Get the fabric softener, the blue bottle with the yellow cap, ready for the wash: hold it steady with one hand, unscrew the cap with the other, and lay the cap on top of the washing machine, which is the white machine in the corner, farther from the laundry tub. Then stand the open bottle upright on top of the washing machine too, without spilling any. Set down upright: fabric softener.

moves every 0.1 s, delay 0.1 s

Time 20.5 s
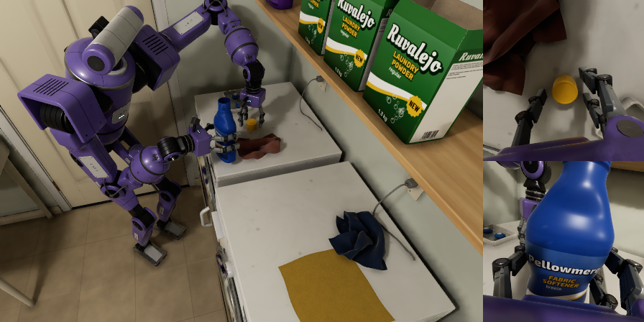C546 R490685468584514553553500415103e372730440 L513707516500600499409501541072e473612583

R500509501 L499455500
R500506500 L500462500
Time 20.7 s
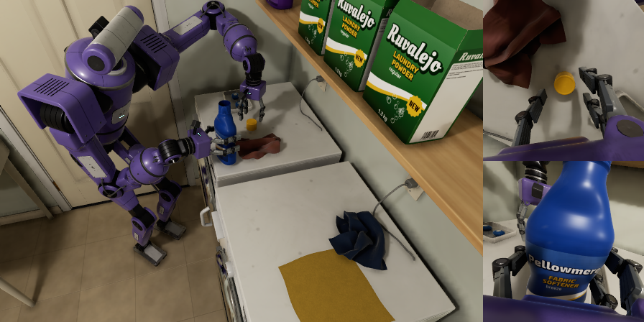C546 R490688468584514552553500415103e370730440 L513697516500600499409501541072e470619588

R500504500 L500474500
R500502500 L500487500
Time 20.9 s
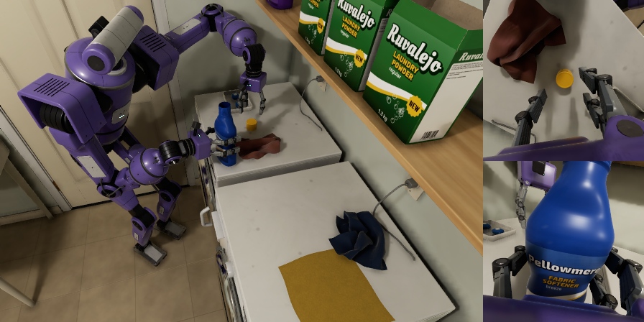C546 R490689468584514552553500415103e369730440 L513687516501600499409501541072e469622589

L500495500
hold
